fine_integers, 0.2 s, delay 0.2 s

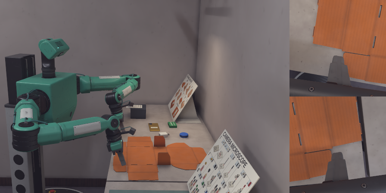R 573 -295 59, 29 8 -95, 27 -96 0, 0. L 462 90 61, 29 7 -96, 27 -96 1, 0. Base. Camera 968 -1652 757, -21 94 -26, 98 22 2
57282,-29485,5950,-30327,-4216,-4670,0,46199,9022,6111,-30497,-4207,-4616,0,0,0,0

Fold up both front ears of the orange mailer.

57092,-29555,4967,-30342,-4234,-4562,2,45905,9010,5116,-30489,-4235,-4495,0,6,-4,-2
